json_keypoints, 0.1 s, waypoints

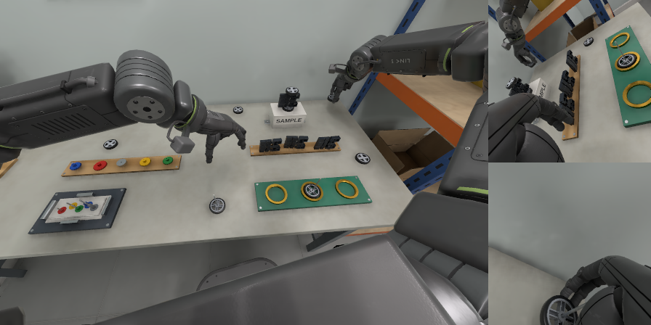R 610 -509 872, 0 0 -100, 86 -51 0, 37, tips 13 12 104, 20 62 105, 5 62 105, -8 34 49, -18 33 44. L 382 -42 932, 0 0 -100, -32 95 0, 75, tips 12 5 105, 20 -83 106, 5 -83 105, -8 -34 55, -18 -33 50. Base. Camera 126 -20 1222, 59 -15 -80, -25 -97 0
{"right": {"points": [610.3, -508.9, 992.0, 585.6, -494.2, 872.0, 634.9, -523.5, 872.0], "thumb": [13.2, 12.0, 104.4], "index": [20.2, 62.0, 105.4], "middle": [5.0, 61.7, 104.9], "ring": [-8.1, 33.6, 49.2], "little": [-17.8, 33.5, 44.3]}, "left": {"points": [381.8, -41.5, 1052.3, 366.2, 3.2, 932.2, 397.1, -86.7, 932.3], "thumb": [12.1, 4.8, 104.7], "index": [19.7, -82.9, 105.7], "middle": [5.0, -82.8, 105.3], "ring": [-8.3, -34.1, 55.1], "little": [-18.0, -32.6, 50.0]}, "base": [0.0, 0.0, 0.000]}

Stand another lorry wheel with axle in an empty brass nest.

{"right": {"points": [609.9, -509.5, 1016.8, 591.3, -498.7, 896.9, 627.5, -520.0, 896.7], "thumb": [14.2, 23.0, 103.4], "index": [19.4, 55.7, 104.3], "middle": [5.0, 56.7, 103.1], "ring": [-8.2, 34.4, 48.4], "little": [-17.6, 34.1, 43.4]}, "left": {"points": [381.9, -41.7, 1051.9, 366.4, 3.0, 931.9, 397.2, -86.8, 932.0], "thumb": [12.2, 4.7, 104.7], "index": [19.6, -82.2, 105.6], "middle": [4.9, -82.2, 105.2], "ring": [-8.4, -34.4, 54.2], "little": [-17.5, -32.9, 49.4]}, "base": [0.2, 0.0, 0.000]}
